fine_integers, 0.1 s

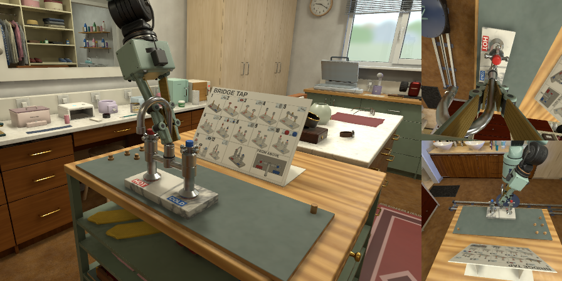R 806 -162 1050, 0 -41 -91, 100 0 0, 17. Camera 323 -681 1257, 75 59 -30, 63 -78 4
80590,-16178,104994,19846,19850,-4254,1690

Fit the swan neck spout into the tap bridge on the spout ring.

80567,-16395,104992,19839,19847,-4268,3190
